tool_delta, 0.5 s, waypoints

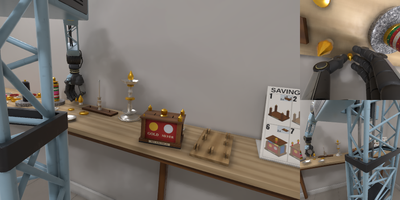R -501 318 1283, -3 99 14, -96 -7 27, 14, tips 0 -19 176, 30 15 178, 0 19 178, -30 15 177. Base. Camera 363, 1 23 97, 100 -6 0

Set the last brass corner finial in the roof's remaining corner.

R501501491500500500486t500502500i500500500m500496499r500500500 B500500500
